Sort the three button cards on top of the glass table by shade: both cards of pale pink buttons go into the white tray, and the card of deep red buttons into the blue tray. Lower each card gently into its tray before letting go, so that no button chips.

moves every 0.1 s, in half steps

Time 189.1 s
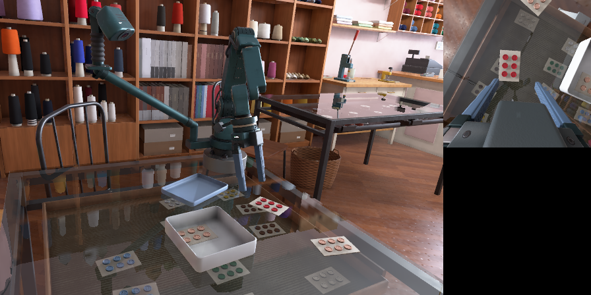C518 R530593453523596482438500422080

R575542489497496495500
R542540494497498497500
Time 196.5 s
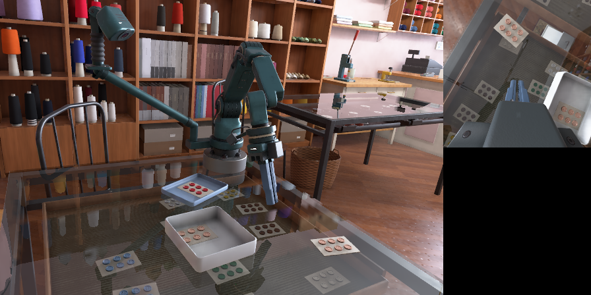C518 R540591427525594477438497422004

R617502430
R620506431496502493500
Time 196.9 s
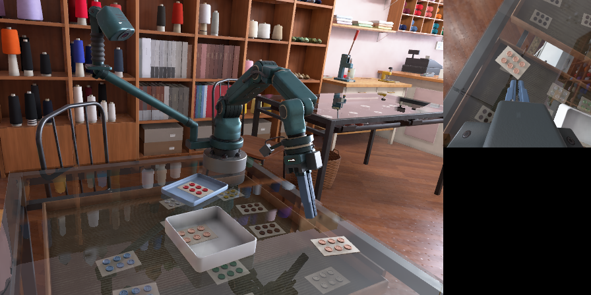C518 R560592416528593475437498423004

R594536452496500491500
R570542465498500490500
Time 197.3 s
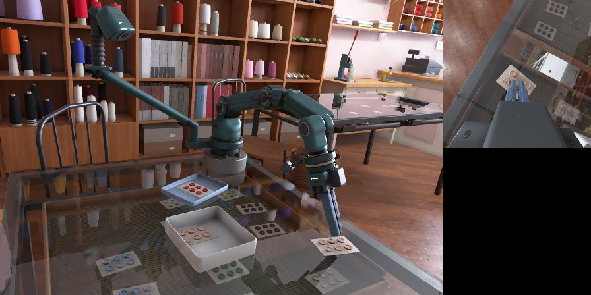C518 R572598410532591474437500423004

R511518493
R503510497
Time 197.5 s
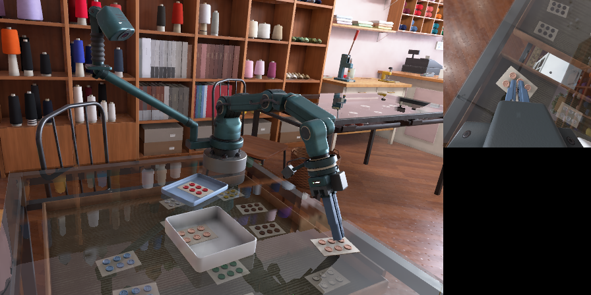C518 R573600410533591474437500423004

hold
hold
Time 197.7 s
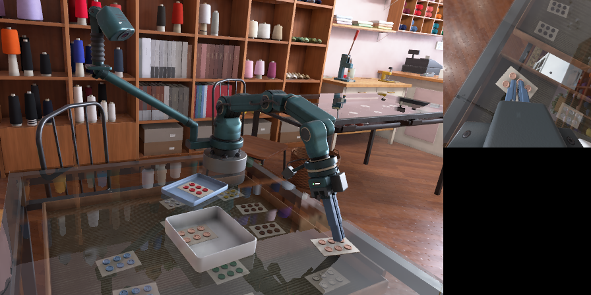C518 R573600410533591474437500423004

hold
hold
R500508500
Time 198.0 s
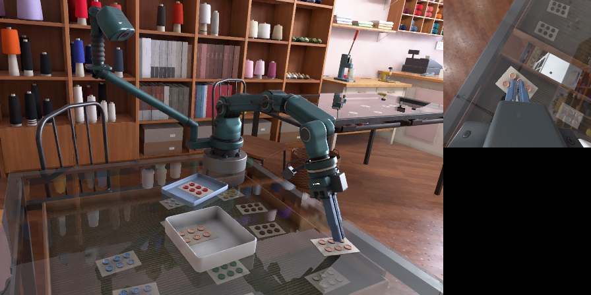C518 R573600410533591473437500423004

R500516500
R500520500
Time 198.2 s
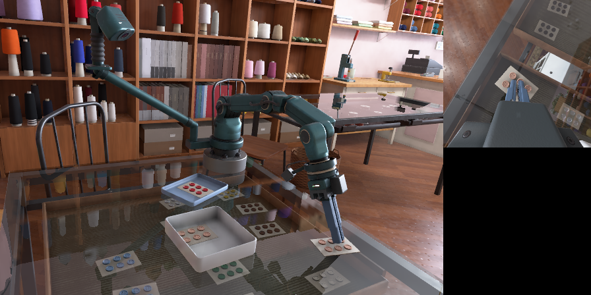C518 R573602410533591474437500423004

R500518500
R500512500
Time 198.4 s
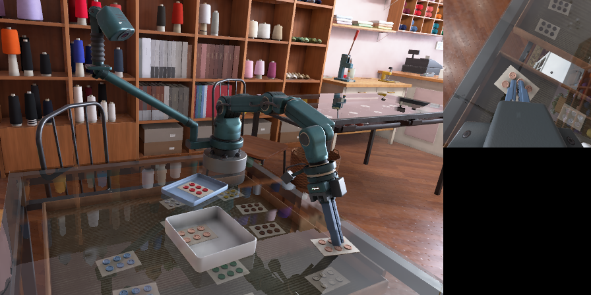C518 R573603410533591473437500423004

hold
R497506505
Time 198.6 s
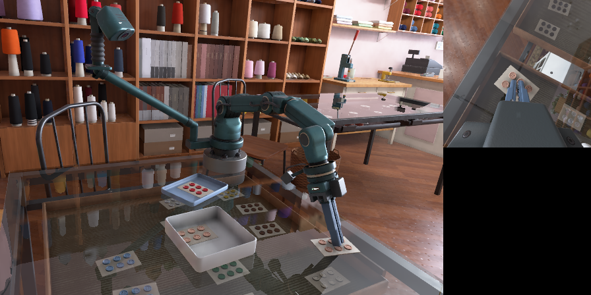C518 R573603410533591473437500423004

R492506512
R485506526
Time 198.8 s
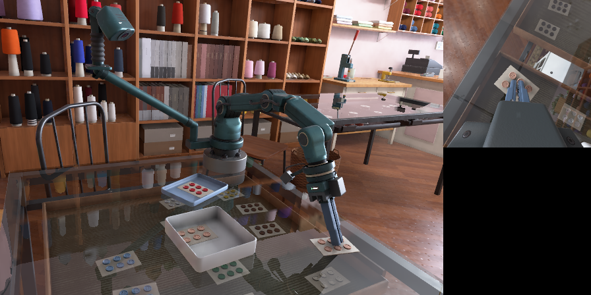C518 R572603410533590473437500423004

R478508540503500503500
R470508556
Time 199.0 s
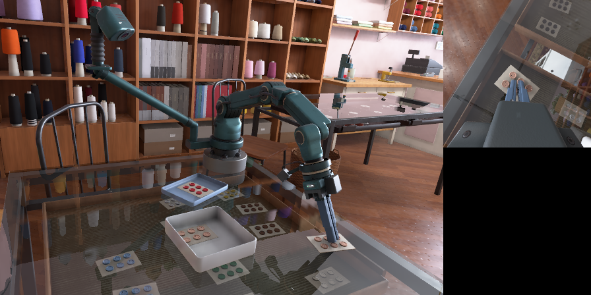C518 R571603412533590473436500423004

R460508569505500505500
R454508578506500507500
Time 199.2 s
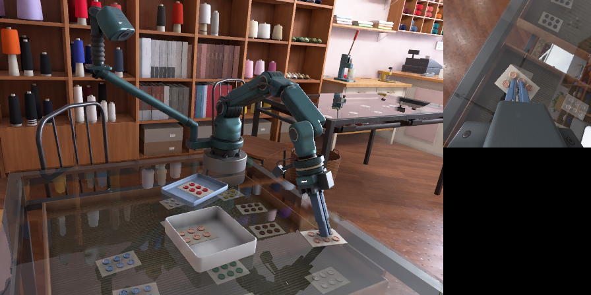C518 R567603419532591473436500423004

R455508580
R462508568505498505500
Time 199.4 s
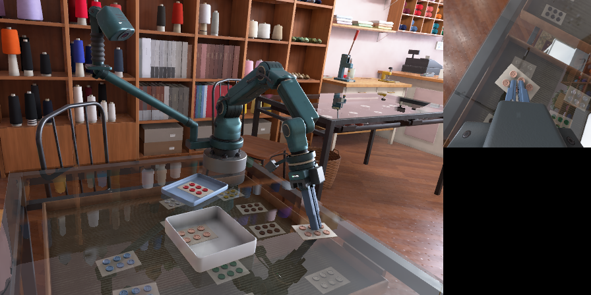C518 R563603425531592474436499423004

R473508551505498505500
R484508530
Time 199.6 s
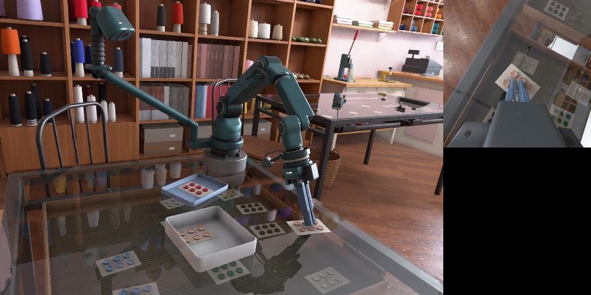C518 R561603429530592475437499423004

R491508516505500503500
hold
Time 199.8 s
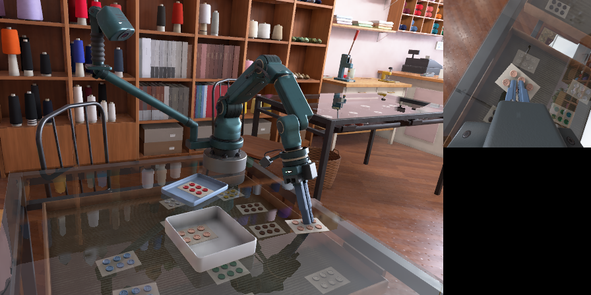C518 R561603430530592475437499423004

hold
hold
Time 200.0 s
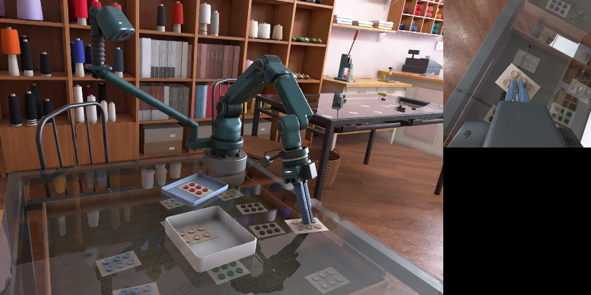C518 R561603430530592475437500423004

R499498504503486503500
R499490504503470505500
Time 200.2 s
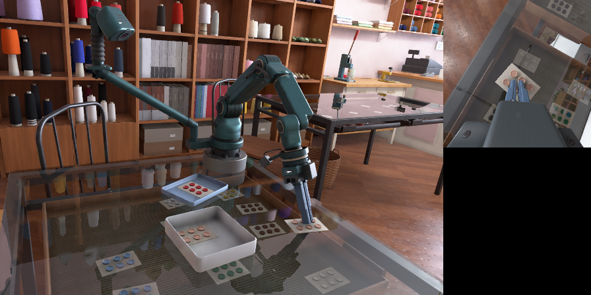C518 R561603431530593477440500420004

R500484502504448507500
R500482500504432507540
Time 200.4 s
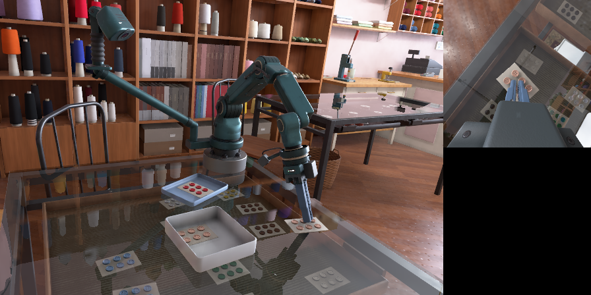C518 R561602431530593481449499414004

R498488500503420505540
R498494498502418502540
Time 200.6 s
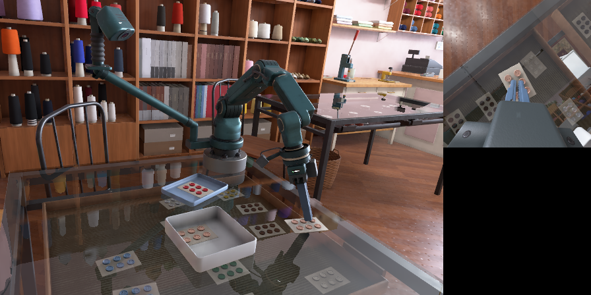C518 R561600431532594492476500403004

R498498500502418498540
R500498500501422494540
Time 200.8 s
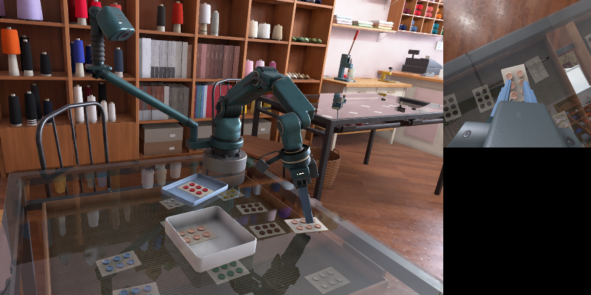C518 R561600430533594498494500400025

R500500502501436494540
R500500500501454494536
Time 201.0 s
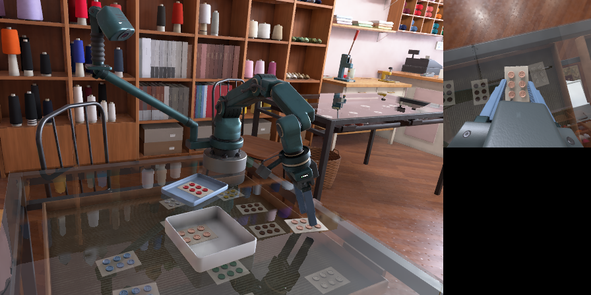C518 R561600431535593507520501402062

R500502500499474496500
hold
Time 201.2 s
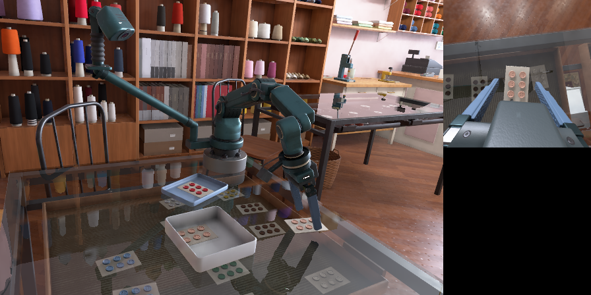C518 R561600431536593510527500404080

hold
R500500500
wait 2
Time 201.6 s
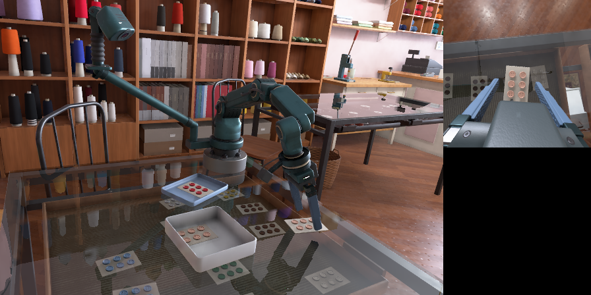C518 R561600431536593510527500404080

hold
R500508500
R498516500500498500491
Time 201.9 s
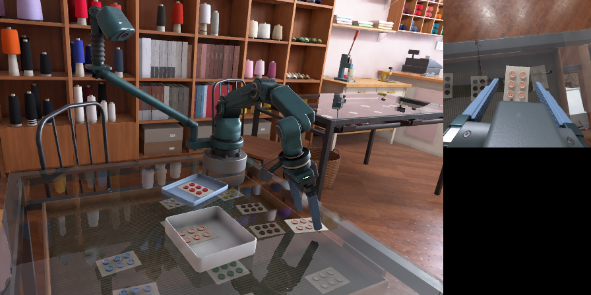C518 R561601431536593510527500404080

R498520502
R500518500
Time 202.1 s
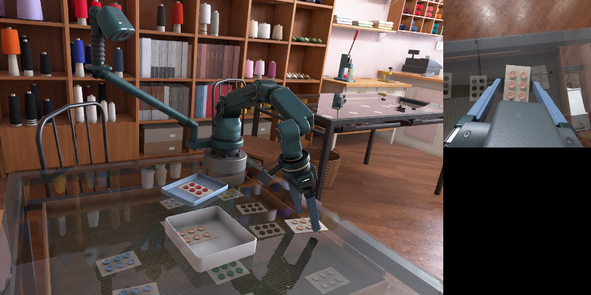C518 R560602431536593510528500404071

hold
hold
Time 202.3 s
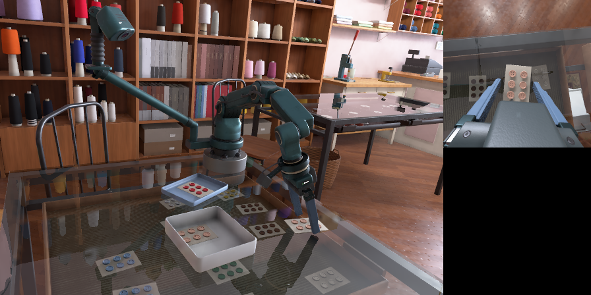C518 R560604431536593510528500404071

hold
R500500500500500500485
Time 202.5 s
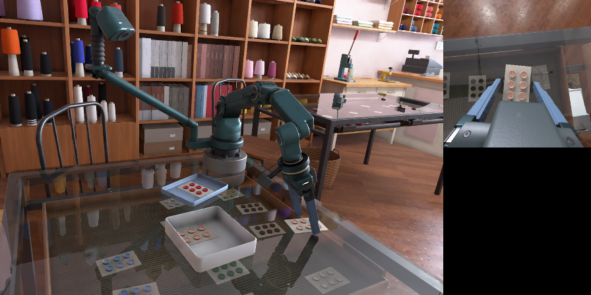C518 R561604431536593510528500404071

hold
hold
